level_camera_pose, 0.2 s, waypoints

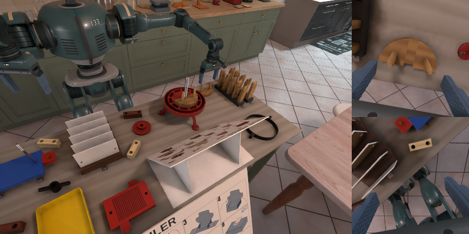R -475 389 489, 0 100 1, -100 0 0, 98. L 222 576 888, -1 100 0, -86 -1 -51, 96. Base. Camera 677, 4 71 70, 100 -6 0
R381597372500600501400500500098 L555644472499600500414499449096 B500500500

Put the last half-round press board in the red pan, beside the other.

L556654472498600501414499449051 B499500500
